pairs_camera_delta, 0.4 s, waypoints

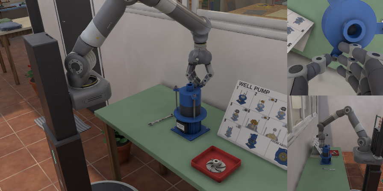R 286 -73 1479, 8 89 45, -89 -14 43, 12, tips 0 -19 176, 30 15 178, 0 16 179, -30 15 178. Camera 891, -8 -89 -45

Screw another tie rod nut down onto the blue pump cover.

position x=+0 y=+0 z=+0 rotation rx=+2.5 ry=+29.0 rz=+14.4 grip=-12 thumb thumb_x=+0 thumb_y=+5 thumb_z=-1 index index_x=+0 index_y=-3 index_z=-1 middle middle_x=+0 middle_y=-5 middle_z=-2 ring ring_x=+0 ring_y=-3 ring_z=-1
